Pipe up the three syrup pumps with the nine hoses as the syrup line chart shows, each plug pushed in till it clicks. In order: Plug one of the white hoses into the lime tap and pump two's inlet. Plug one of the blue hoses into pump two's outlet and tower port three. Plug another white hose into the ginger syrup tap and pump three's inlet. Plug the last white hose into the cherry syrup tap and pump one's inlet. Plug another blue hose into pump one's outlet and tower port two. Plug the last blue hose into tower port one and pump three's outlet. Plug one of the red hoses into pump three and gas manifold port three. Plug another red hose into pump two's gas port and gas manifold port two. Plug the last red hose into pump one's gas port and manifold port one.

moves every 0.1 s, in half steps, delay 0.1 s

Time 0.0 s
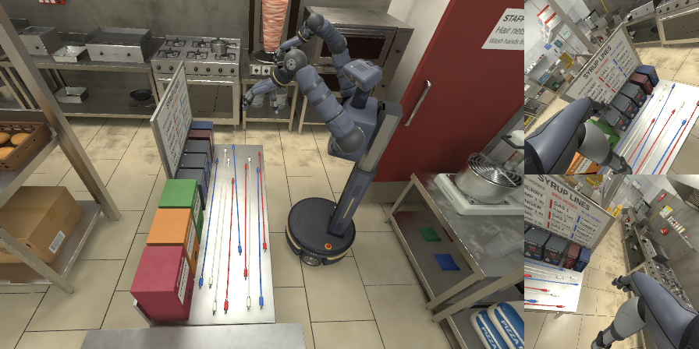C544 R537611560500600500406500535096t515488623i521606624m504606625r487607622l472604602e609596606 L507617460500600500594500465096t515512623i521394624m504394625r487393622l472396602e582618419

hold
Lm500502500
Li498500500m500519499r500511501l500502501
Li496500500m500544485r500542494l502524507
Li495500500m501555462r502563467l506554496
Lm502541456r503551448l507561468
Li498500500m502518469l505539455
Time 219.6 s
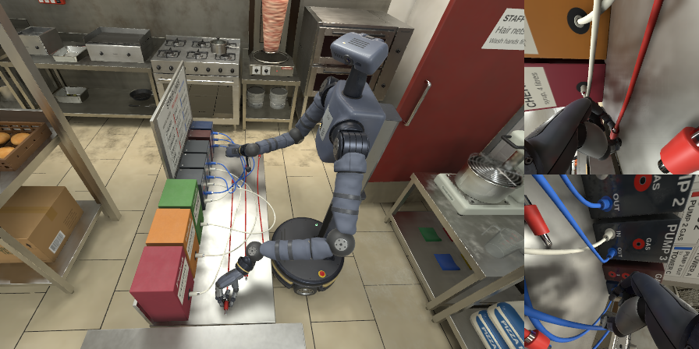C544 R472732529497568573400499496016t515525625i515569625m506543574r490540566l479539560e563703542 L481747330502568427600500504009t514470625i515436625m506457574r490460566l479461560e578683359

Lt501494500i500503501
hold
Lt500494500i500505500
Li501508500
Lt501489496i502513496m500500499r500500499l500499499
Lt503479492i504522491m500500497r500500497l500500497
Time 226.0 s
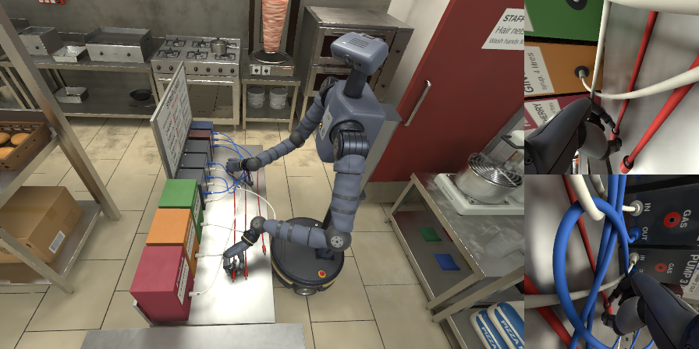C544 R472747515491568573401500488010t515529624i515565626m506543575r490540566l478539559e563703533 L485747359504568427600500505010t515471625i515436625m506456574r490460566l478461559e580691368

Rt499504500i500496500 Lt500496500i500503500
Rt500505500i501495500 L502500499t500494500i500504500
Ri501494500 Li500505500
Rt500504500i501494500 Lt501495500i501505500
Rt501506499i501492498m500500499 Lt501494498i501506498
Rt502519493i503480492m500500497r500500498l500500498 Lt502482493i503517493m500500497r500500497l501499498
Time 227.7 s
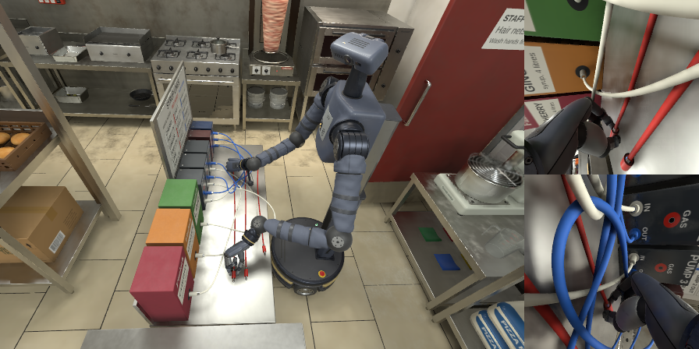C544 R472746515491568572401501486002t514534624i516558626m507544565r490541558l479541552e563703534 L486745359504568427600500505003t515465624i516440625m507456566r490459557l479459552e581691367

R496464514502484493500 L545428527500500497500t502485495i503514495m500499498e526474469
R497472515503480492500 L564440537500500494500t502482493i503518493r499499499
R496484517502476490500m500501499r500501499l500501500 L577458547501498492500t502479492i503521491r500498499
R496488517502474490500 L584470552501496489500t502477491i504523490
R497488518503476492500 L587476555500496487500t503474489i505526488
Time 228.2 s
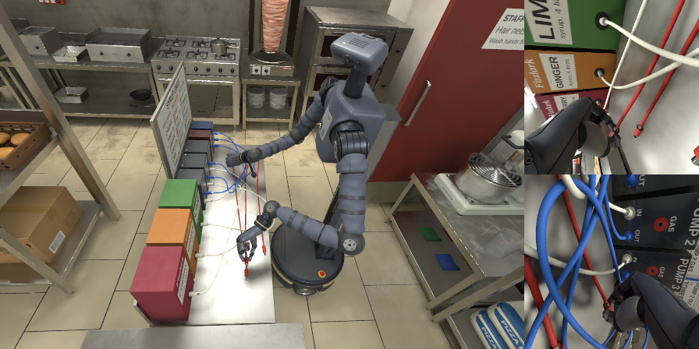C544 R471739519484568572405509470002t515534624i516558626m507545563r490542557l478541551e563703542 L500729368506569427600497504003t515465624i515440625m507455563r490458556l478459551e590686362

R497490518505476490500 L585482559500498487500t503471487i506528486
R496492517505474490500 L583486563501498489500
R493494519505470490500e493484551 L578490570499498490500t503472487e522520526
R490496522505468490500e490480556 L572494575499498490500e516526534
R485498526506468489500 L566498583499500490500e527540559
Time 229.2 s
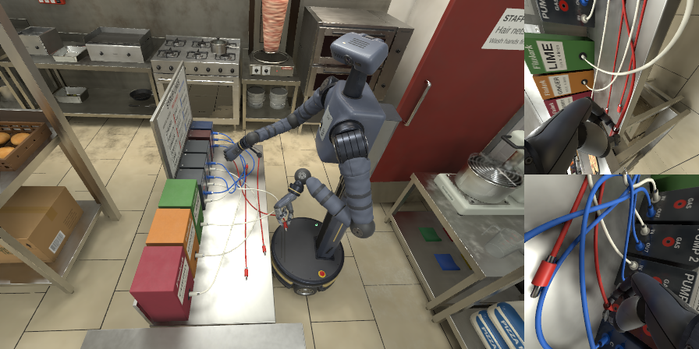C544 R465736530456565562441531426003t515534624i516558626m507545563r490542556l478542551e560693568 L541725408518567428598479504002t515464624i516440625m507455563r490457556l478459551e613699390

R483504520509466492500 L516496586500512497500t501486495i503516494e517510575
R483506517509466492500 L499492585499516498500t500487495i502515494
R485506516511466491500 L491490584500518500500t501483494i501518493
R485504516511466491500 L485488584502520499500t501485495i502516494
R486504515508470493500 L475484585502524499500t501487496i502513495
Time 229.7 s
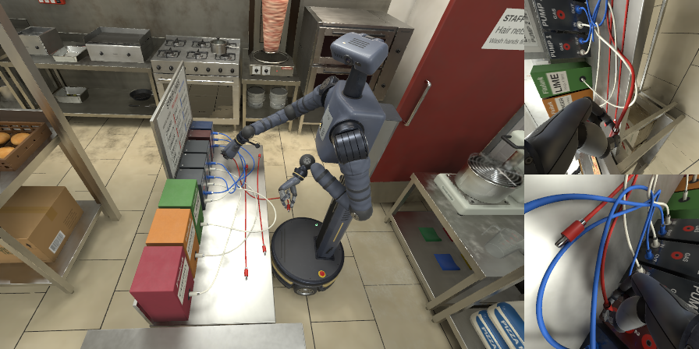C544 R460737535443564552470542414003t515534624i516558626m507545563r490542556l478542551e555684577 L544723432510566426597476492003t515465624i516440625m507455562r490457556l478459551e618702411

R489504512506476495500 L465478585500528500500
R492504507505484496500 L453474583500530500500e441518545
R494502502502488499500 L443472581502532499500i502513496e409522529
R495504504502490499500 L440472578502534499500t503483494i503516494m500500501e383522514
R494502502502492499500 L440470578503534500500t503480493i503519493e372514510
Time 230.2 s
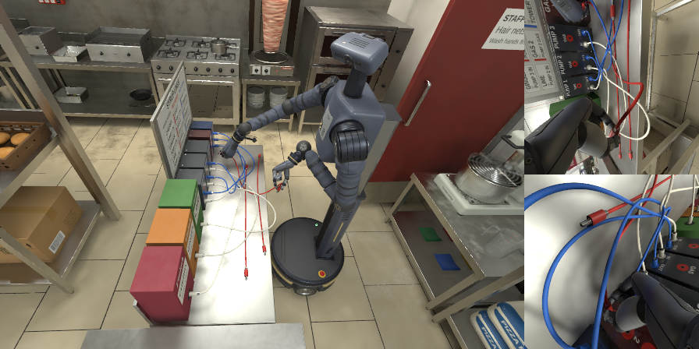C544 R457738537436564543489548413003t515534624i516558626m507545563r490542556l478542551e552679580 L533716455491566425591476467003t514466624i516440625m507455562r490457556l478459551e602707424

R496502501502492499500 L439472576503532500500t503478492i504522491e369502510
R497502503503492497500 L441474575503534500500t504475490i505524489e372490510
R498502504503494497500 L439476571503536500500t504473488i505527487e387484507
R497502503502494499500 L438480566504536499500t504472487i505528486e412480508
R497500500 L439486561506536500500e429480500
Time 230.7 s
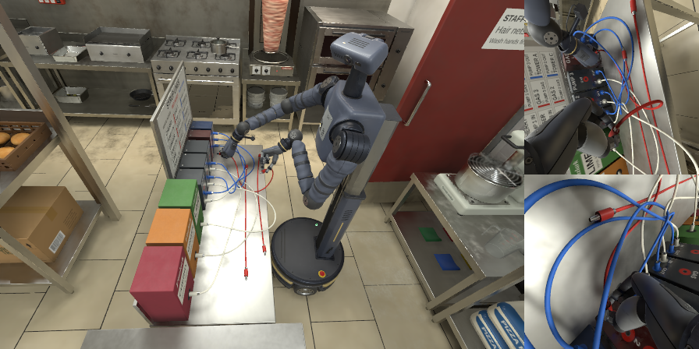C544 R455739538434564539497550413003t516534624i516558626m507545563r490542556l478542551e550677580 L515709477466566433576476439002t514465624i516440625m507455563r490457556l478459551e568707427

R497500500500496500500 L440492557508538501500i505528486e433480489
L444496551508538501500e443480486
R497500500t502531486r500501500 L443498547508536501500e457482487
R497500500501498502500 L440498547510536502500t507472488
R497502500 L437500546510536502500
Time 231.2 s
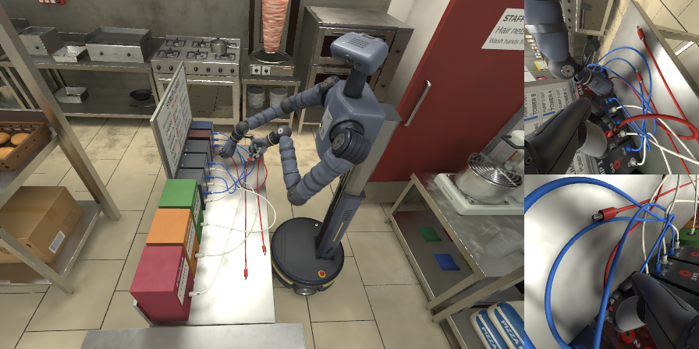C544 R455739538433564537499550413003t516534624i516558626m507545563r490542556l478542551e550676580 L498707493445568451550480416002t513464623i516440625m507455563r490457556l478459551e551701427

R497502500500498500500 L429508543511536501500
R497500500 L418516539513534500500
R494502500500498500500 L409526529514530498500
R494502500500496500500 L404534520514524498500
R494502500 L403536513516520500500
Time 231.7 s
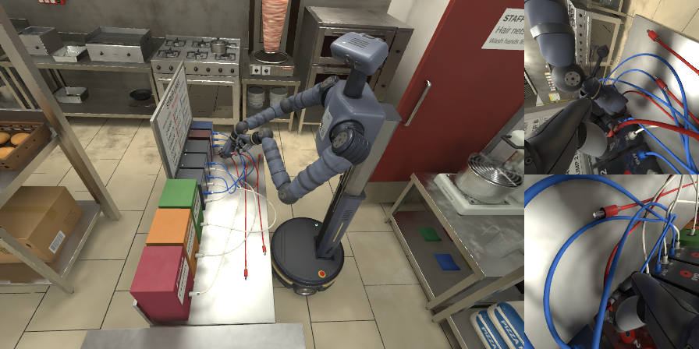C544 R453739538432563536500550413003t515534624i516558626m507545563r490543556l478542551e549676580 L477710506433571477521488403002t513465624i516441625m507455563r490457556l478459551e540695424

R493502501 L407538509516518500500
R494502500498498501500 L422534504513514500500
L439524503511510498500
R500500500 L466514500t508471487
hold
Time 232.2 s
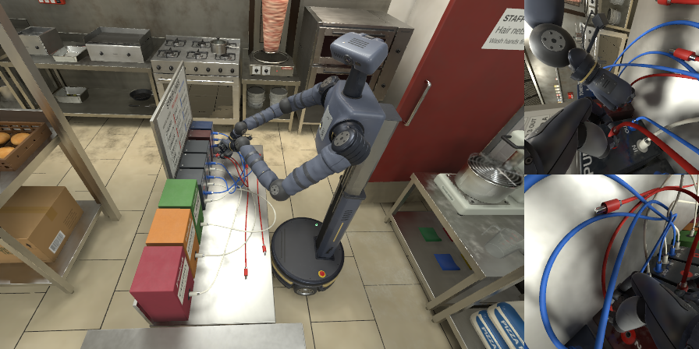C544 R452740538431563534502550413003t515534624i516558626m507545563r490543556l478542551e548676579 L454719510432573495506499400002t513465624i516441625m507455563r490457556l478459551e530688422

hold
Lt506478492i504521492m500500499
Lt504486496i502512496r500500499l500499499
Lt503487496
hold
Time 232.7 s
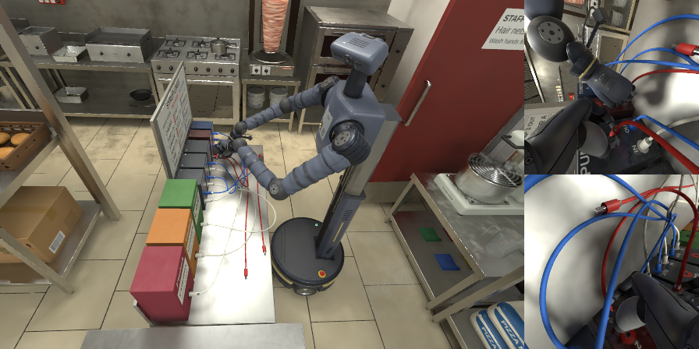C544 R452740538431563534502550413003t514534624i516558626m507545563r490543556l478542551e548676579 L453719509432573496505500400003t516465624i518440625m507455562r490457556l478458551e530688422

hold
hold
hold
hold
hold
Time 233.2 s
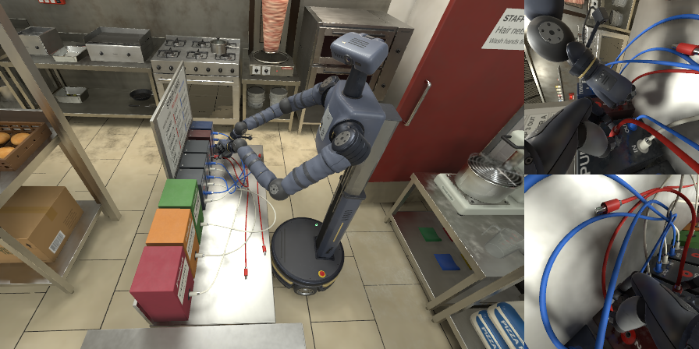C544 R452740538431563534502550413003t514534624i516558626m507545563r490543556l478542551e548676579 L453719509432573496505500400003t516466624i516440625m507455562r490457555l478458550e530688422

hold
hold
hold
hold
hold
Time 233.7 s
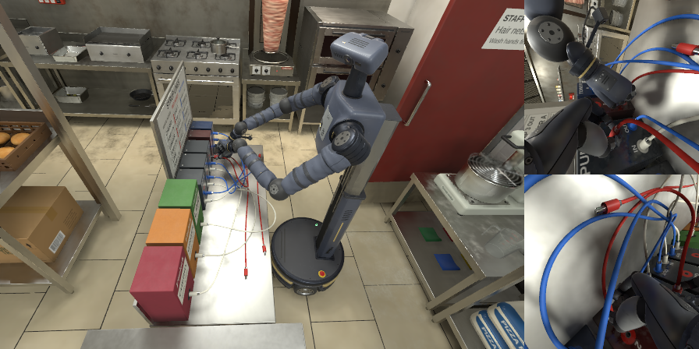C544 R452740538431563534502550413003t513535624i516558626m507545563r490543556l478542551e548676579 L453719509432573496505500400003t516466624i516440625m507455562r490457555l478458550e530688422

hold
hold
hold
hold
hold
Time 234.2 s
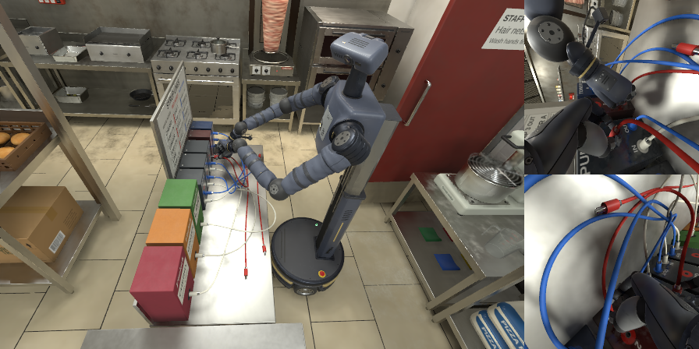C544 R452740538431563534502550413003t513535624i516558626m507545563r490543556l478542551e548676579 L453719509432573496505500400003t516466624i516440625m507455562r490457555l478458550e530688422

hold
Rt506531486
Lt501486496m500500501r500500501l500501501
hold
hold
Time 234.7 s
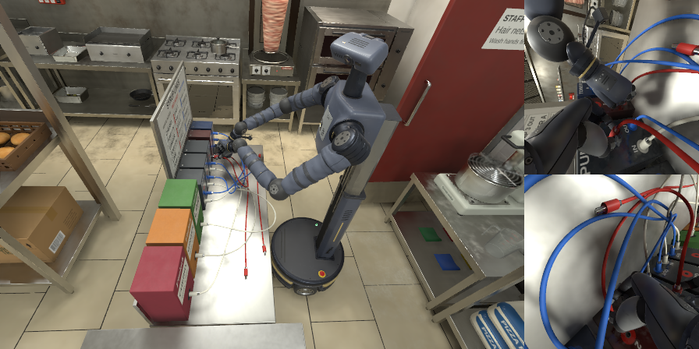C544 R452740538431563534502550413003t513535624i516558626m507545563r490543556l478542551e548676579 L453719509432573496505500400003t516466624i516441625m507455562r490457555l478458550e530688422

hold
hold
hold
hold
hold
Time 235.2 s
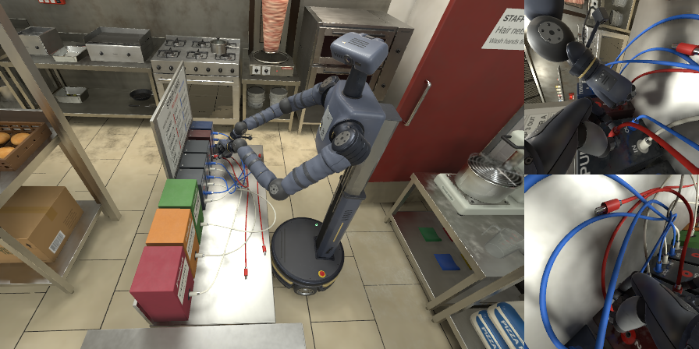C544 R452740538431563534502550413003t513535624i516558626m507545563r490543556l478542551e548676579 L453719509432573496505500400003t515466625i516441625m507455563r490457556l478459551e530688422

hold
hold
hold
hold
hold
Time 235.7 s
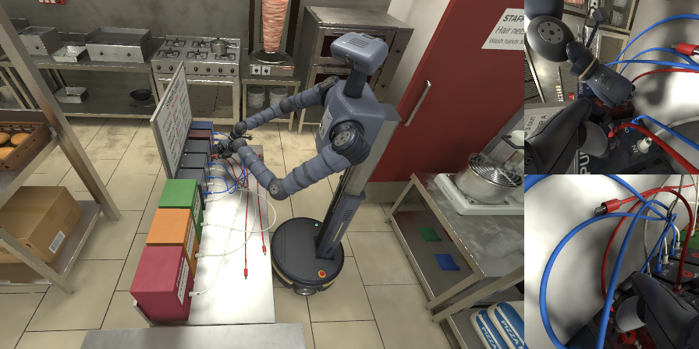C544 R452740538431563534502550413003t513535624i516558626m507545563r490543556l478542551e548676579 L453719509432573496505500400003t515466625i516441625m507455563r490457556l478459551e530688422

Rt507531486
hold
hold
hold
hold
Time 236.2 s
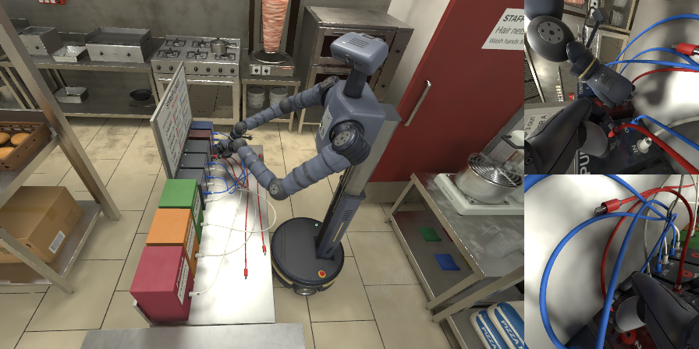C544 R452740538431563534502550413003t515534624i516558626m507545563r490543556l478542551e548676579 L453719509432573496505500400004t515466625i516441625m507455563r490457556l478459551e530688422

hold
Lt504485495i502512496
hold
hold
hold
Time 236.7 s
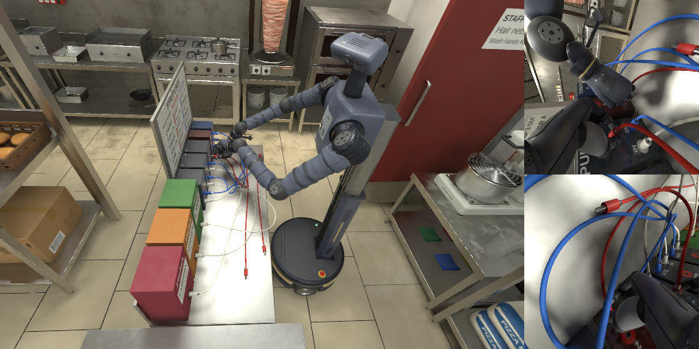C544 R452740538431563534502550413003t516534624i516558626m507545563r490543556l478542551e548676579 L453719509432573496505500400003t515466625i516440625m507455563r490457556l478459551e530688422

hold
hold
hold
hold
Rt503532486
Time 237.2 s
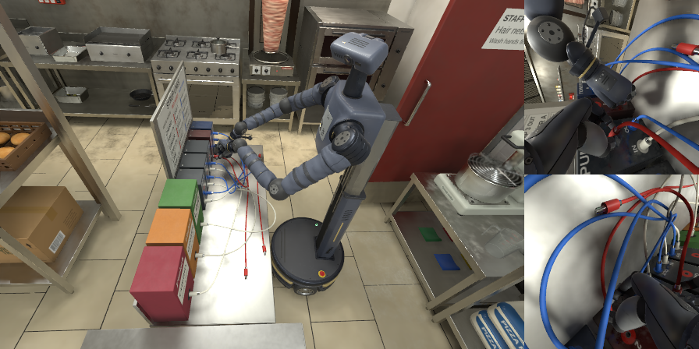C544 R452740538431563534502550413003t516534624i516558626m507545563r490543556l478542551e548676579 L453719509432573496505500400003t516466624i516440625m507455563r490457556l478459551e530688422

hold
hold
hold
hold
hold
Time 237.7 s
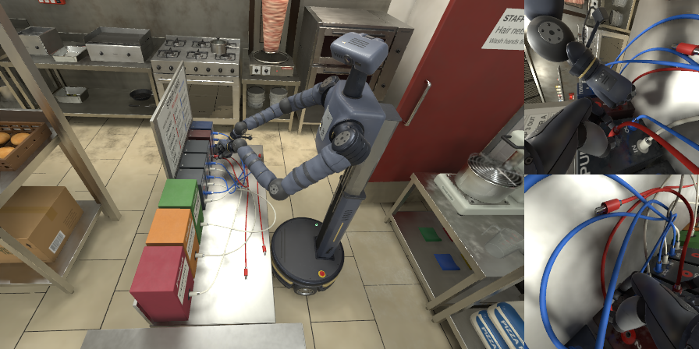C544 R452740538431563534502550413003t516534624i516558626m507545563r490543556l478542551e548676579 L453719509432573496505500400003t516466624i516440625m507455563r490457556l478459551e530688422

Lt502486495
hold
hold
hold
hold
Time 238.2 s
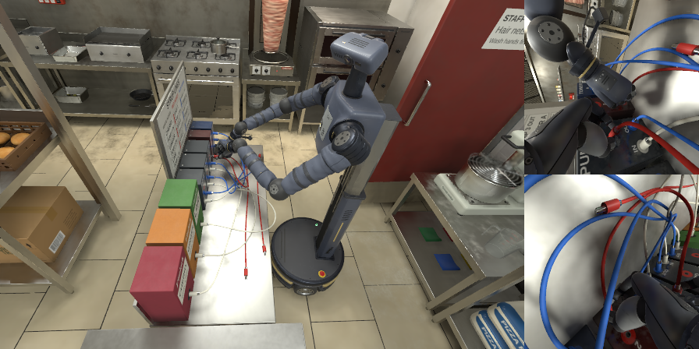C544 R452740538431563534502550413003t516534624i516558626m507545563r490543556l478542551e548676579 L453719509432573496505500400003t516466624i516440625m507455563r490457556l478459551e530688422

hold
hold
hold
hold
hold
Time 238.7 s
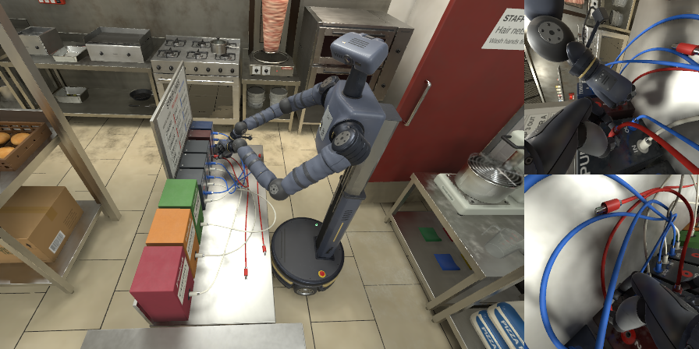C544 R452740538431563534502550413003t516534624i516558626m507545563r490543556l478542551e548676579 L453719509432573496505500400003t516466624i516440625m507455563r490457556l478459551e530688422

Rt502531486
hold
hold
hold
hold
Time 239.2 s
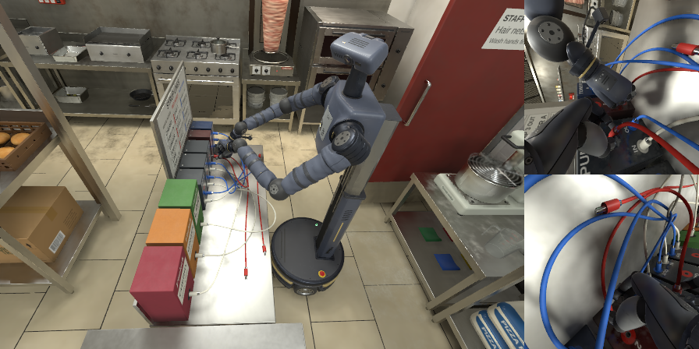C544 R452740538431563534502550413003t515534624i516558626m507545563r490543556l478542551e548676579 L453719509432573496505500400003t516466624i516440625m507455563r490457556l478459551e530688422

hold
hold
hold
hold
hold
